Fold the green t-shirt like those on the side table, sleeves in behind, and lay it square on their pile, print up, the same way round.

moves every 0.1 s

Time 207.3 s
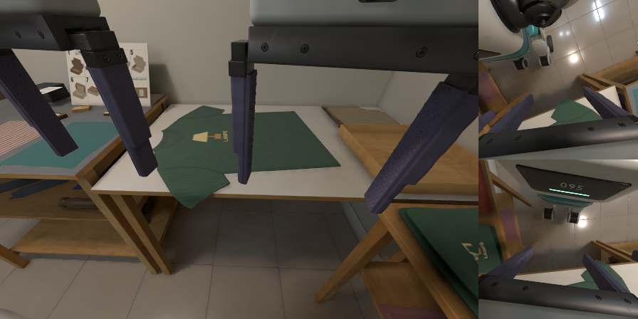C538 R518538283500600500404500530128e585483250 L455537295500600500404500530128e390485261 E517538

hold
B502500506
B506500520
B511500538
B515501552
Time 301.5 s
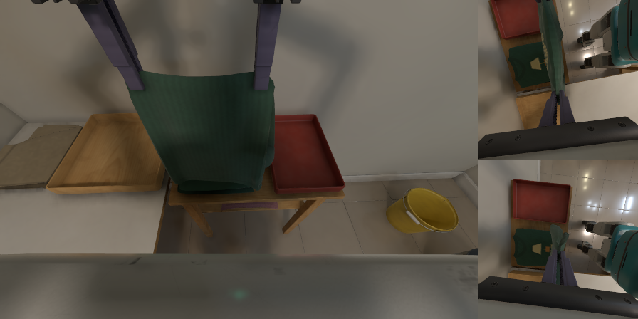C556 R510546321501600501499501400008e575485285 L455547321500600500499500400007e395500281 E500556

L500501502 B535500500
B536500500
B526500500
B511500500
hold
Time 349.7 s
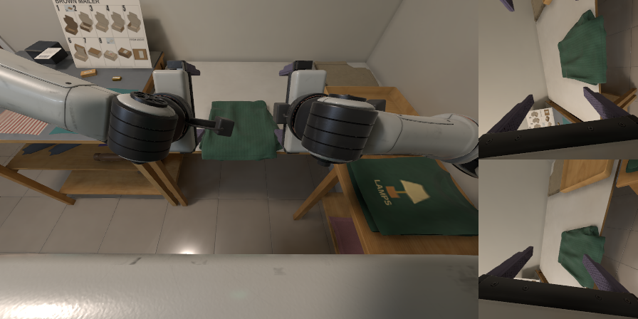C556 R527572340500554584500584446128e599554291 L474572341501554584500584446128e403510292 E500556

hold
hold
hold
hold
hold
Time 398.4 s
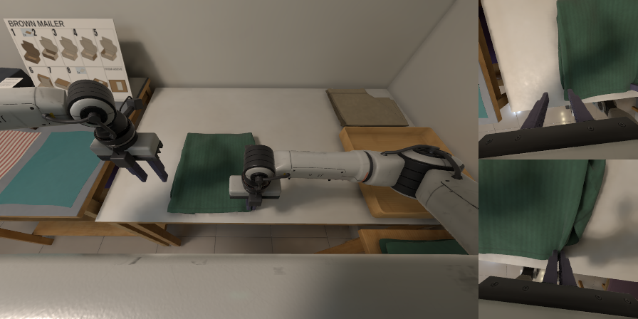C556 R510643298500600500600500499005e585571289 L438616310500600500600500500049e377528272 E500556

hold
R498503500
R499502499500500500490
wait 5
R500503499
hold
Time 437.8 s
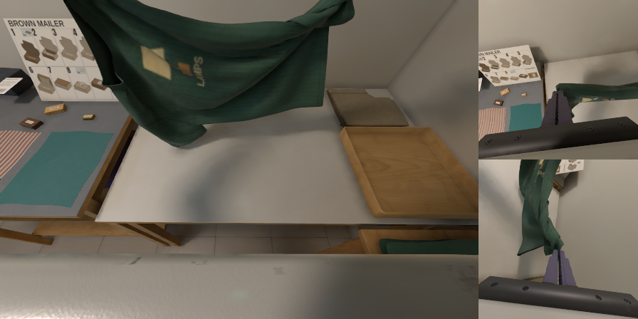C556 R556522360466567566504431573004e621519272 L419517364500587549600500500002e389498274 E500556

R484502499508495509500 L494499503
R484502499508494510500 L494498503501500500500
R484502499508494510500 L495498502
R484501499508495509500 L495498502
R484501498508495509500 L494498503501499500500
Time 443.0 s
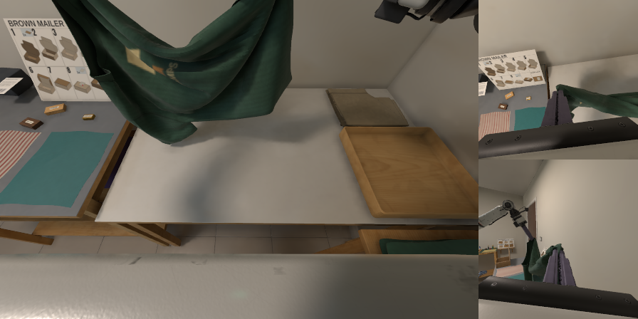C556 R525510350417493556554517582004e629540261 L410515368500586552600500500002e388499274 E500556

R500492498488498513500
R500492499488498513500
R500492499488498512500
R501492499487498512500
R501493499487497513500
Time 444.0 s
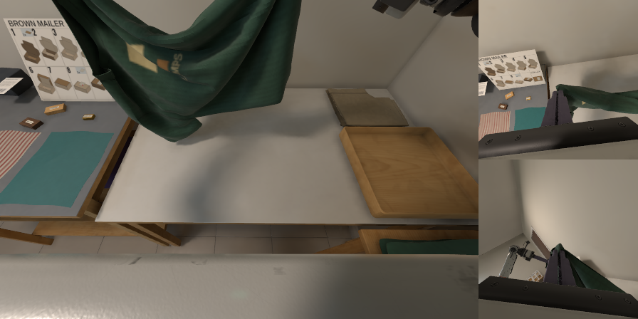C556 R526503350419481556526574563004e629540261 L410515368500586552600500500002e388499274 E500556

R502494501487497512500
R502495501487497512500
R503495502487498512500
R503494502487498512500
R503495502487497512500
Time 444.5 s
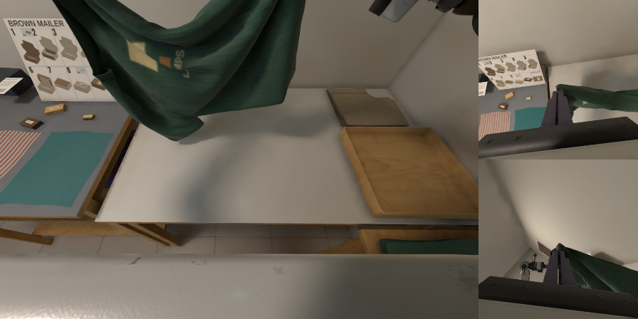C556 R527500351421477557504590542004e630539260 L410515368500586552600500500002e388499274 E500556

R504495502487497513500
R504495503487498513500
R503496503487498512500
R503496503488497512500
R503496503488497512500
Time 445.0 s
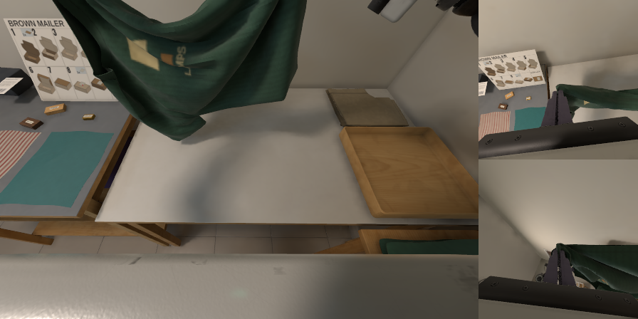C556 R529498352424473559480596519004e630539260 L410515368500586552600500500002e389499274 E500556

R504497503487497512500
R504497503487497512500
R504497503487497512500
R504498504487497512500
R504498504487497512500
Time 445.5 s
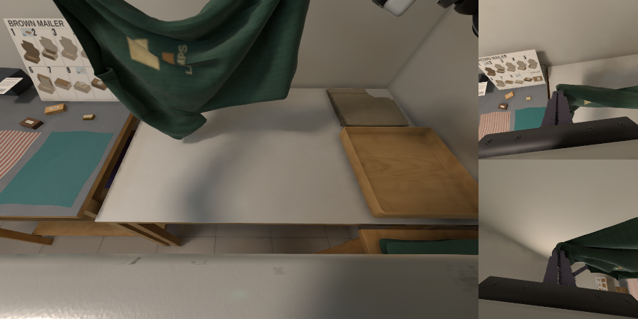C556 R531496354427471562460592496004e630539260 L410515368500586552600500500002e389499274 E500556

R504499504487497512500
R504499504487498512500
R504500504487498512500
R503500504487497512500
R503500504487497512500
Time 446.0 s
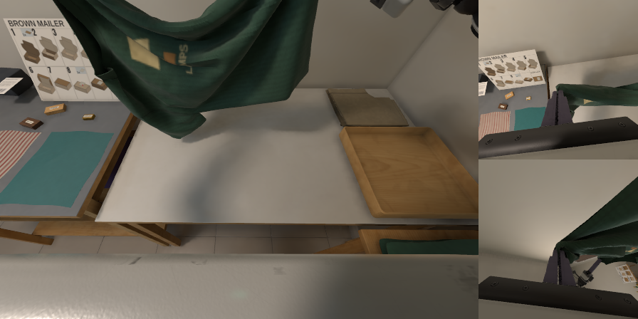C556 R533496357431471566440574469004e630538260 L410515368500586552600500500002e388499274 E500556

R504500504487497512500
R504500504487497512500
R504501504487497512500
R503502504487497511500
R503502504487497511500
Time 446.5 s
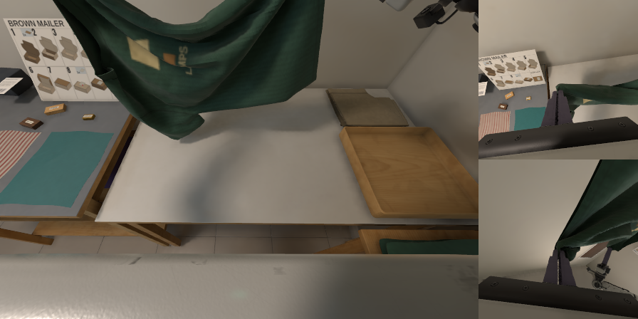C556 R535497359433472569429552452004e630537260 L410515368500586552600500500002e388499274 E500556

R504502504487498512500
R504503504487498512500
R503503504487497512500
R503504504487497512500
R503504504487498512500
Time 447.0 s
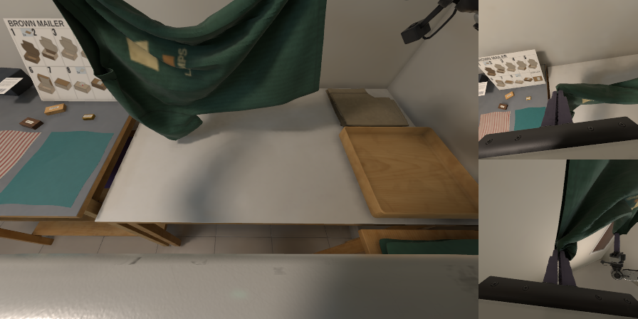C556 R537499361436475572424517438004e630536260 L410515368500586552600500500002e389499274 E500556

R502504503488498511500
R501502501493498507500
hold
hold
hold
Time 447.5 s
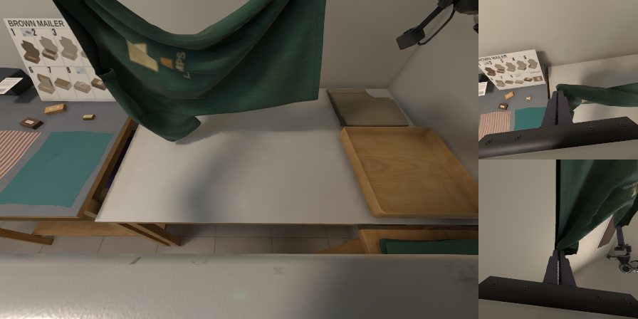C556 R537500362436476573424505435004e630537260 L410515368500586552600500500002e388499274 E500556

hold
R501502502494499505500
R501504503488498510500
R501505503487498512500
R501505503487498512500
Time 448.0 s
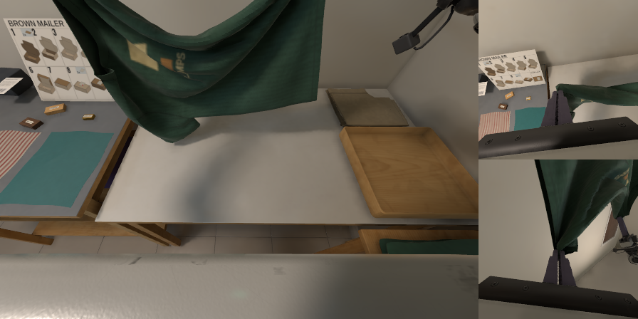C556 R538502363437479575426484434004e630536260 L410515368500586552600500500002e389499274 E500556

R501506503487498512500
R501506502487498512500
R501506502487498512500
R501506502487497511500
R501507502487497512500
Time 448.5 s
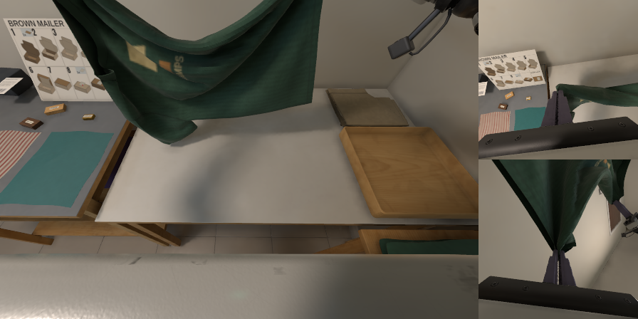C556 R538505364438484577436452439004e630536260 L410515368500586552600500500002e389499274 E500556

R501507501487498512500
R500507501486498512500
R499507501486498511500
R499507500487498511500
R499507500487498512500
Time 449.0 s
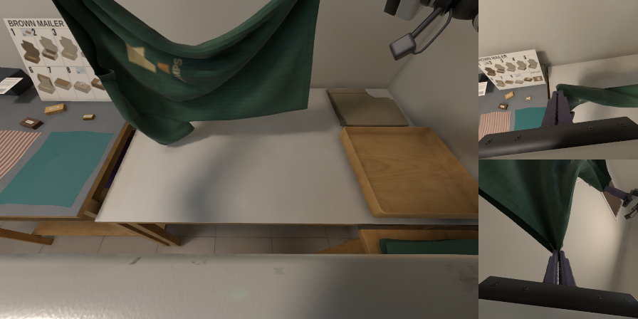C556 R538509365438490578450428451004e630536260 L410515368500586552600500500002e389499274 E500556

R499508500487498512500
R499508500487498511500
R499507499486498511500
R499507498486499511500
R498508498486499511500
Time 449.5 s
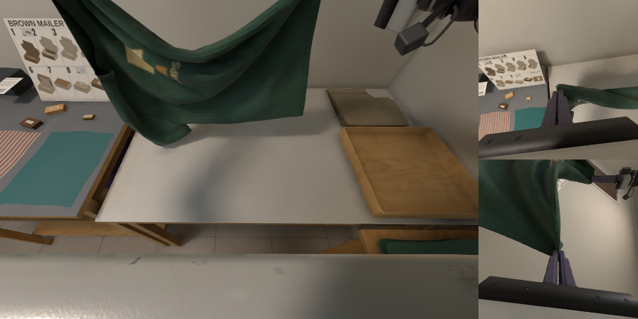C556 R538513364437497578472408474004e630536260 L410515368500586552600500500002e389499274 E500556

R497508498487498512500
R497508498487498512500e500497500
R497508498486498511500
R497507497486498511500
R497507497486499511500
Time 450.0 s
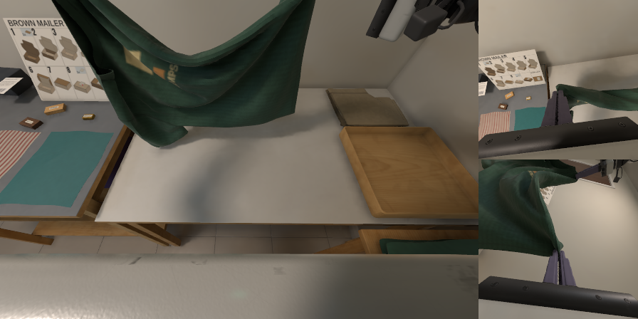C556 R536518363434503575493400499004e630535260 L410515368500586552600500500002e389499274 E500556

R497507496486499511500
R496507495486498511500
R496508495486498510500
R496507496486499510500
R495507495486499511500
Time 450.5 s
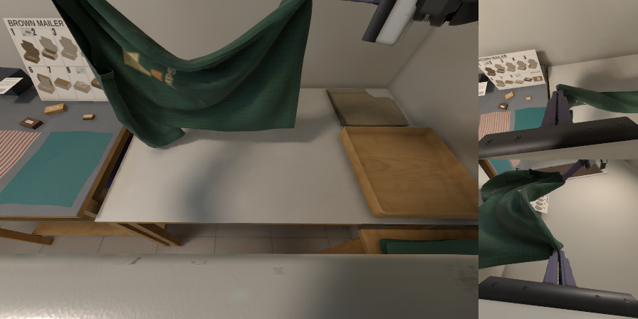C556 R534522361431510572513404525004e630536260 L410515368500586552600500500002e389499274 E500556

R495506494486499511500
R496506494486499510500
R496506494487499509500
R497503497492499506500
R499501499
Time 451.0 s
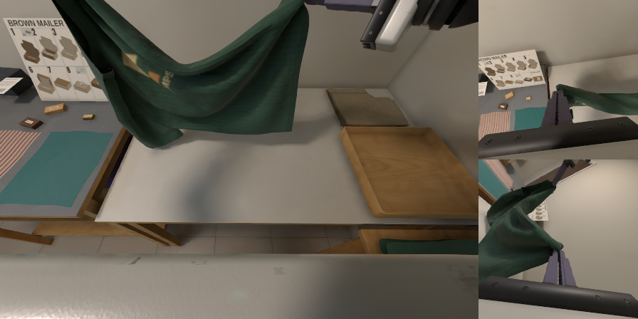C556 R532524358428513569526414544004e630537260 L410515368500586552600500500002e389499274 E500556

hold
hold
hold
hold
hold
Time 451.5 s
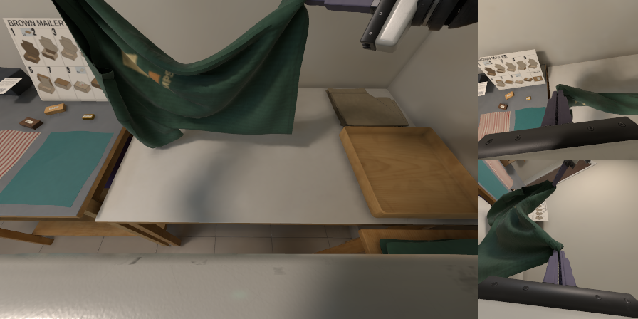C556 R532524358428513568526414544004e630537260 L410515368500586552600500500002e389499274 E500556

hold
hold
hold
hold
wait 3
R503500500498501499500
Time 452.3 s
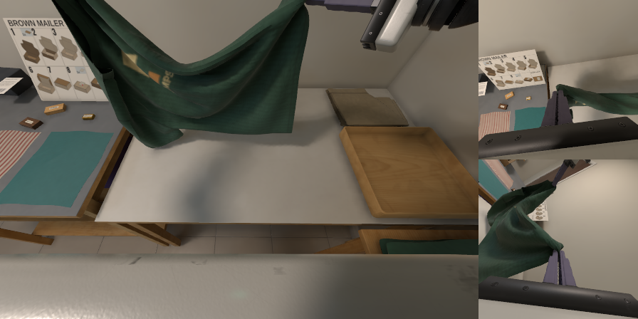C556 R532524358428514568526414545004e630537260 L410515368500586552600500500002e389499274 E500556

R506499501497502497500 L501500499
R508499502496502496500 L502501499
R508499502495502495500 L502501499
R510499502495503494500 L502501499
R511499501495504494500 L503501498
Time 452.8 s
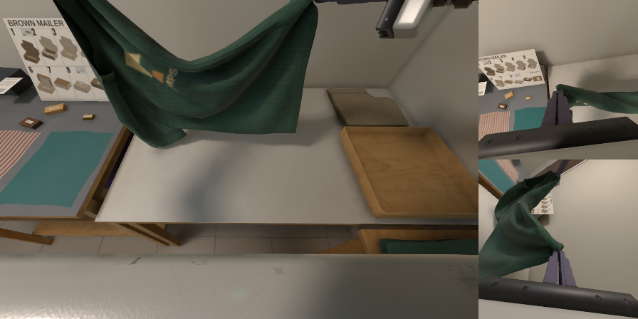C556 R537524359434526570520416550004e630534261 L411515367500585552600500500002e388499274 E500556

R512499501494504494500 L503501498
R513499502494504493500 L503501498499500500500
R513499502494504493500 L503501499
R514499502493504493500 L504502499
R515498502493505492500 L504502498
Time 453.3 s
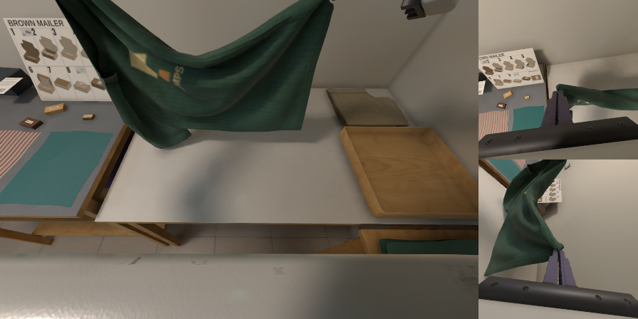C556 R544523360444542571514420559004e628529263 L413516366500586551600500499002e388499274 E500556

R515498501493505491500 L503501498
R516499502493505491500 L503501498499499499500
R516499502493505492500e494485507 L504502498
R516499502492505492500 L504502498
R516498501492504491500 L504501498
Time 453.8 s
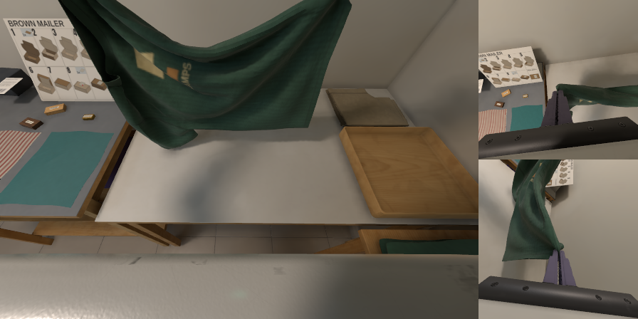C556 R553523361458560568507428569004e625523268 L415517365500586550600500500002e388499274 E500556

R516498501493504491500 L503501498499500500500
R516498501493505491500 L504502498
R516498501493505491500 L504502498
R516498501493505492500 L503501498
R516498501493505492500 L503501498
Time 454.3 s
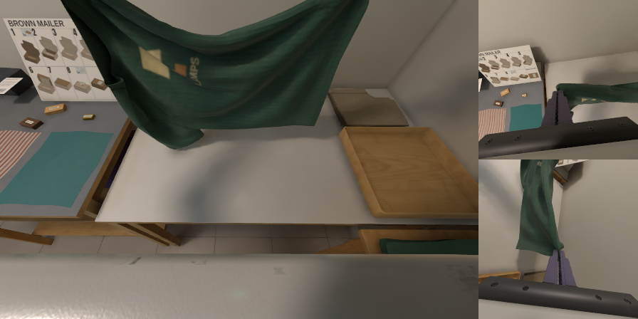C556 R562522362475574562503437577004e620516273 L417518364500587550600500500002e388499274 E500556

R515498501493505492500 L504501498499500500500
R514498501494504492500 L503502498
R514498501494504493500 L503502498
R513498501494504493500 L503501498
R512497500495503493500 L503500499
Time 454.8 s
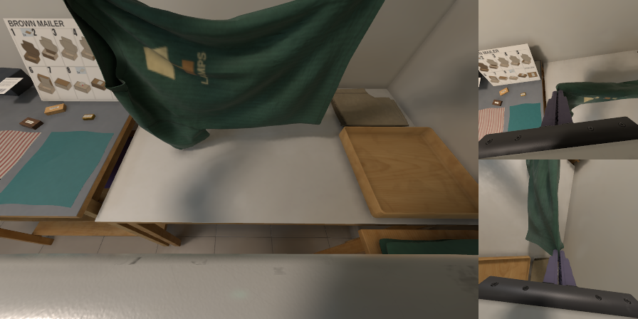C556 R569521362490584554500446584004e613509277 L419519363500587549600500500002e388500274 E500556

R511498500496503494500 L502501499
R511498500496503495500 L502501499
R509498500496503495500 L502501499499499500500
R507498500497502496500
R504499500498501498500 L501500499
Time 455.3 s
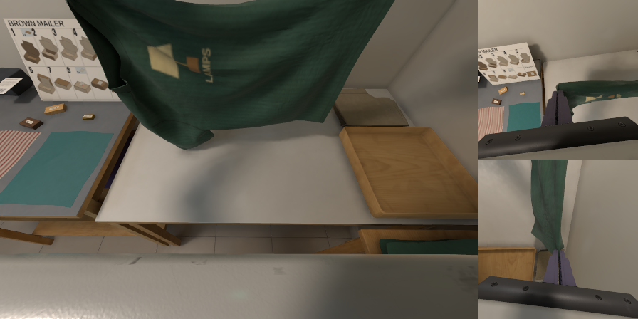C556 R574520362500588548500452588004e609505280 L420520363500588548600500501002e389499274 E500556

hold
hold
hold
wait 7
R501502497 L499502497
R502504493499500500500 L499504493
